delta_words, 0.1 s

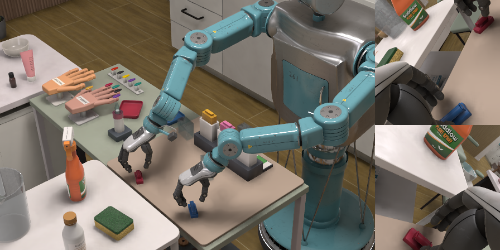R -193 1217 1522, 0 100 0, -98 0 -20, 36, tips 15 21 124, 21 72 126, 4 73 126. L -22 1217 1364, 0 100 0, 99 0 17, 37, tips 15 -21 125, 21 -73 126, 4 -73 125. Base. Camera 1279, -2 57 82, 100 3 0

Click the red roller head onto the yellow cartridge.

R down 5t500500500i500500500 L right 0 close 1t500500500i500500500m500500500 B500500500
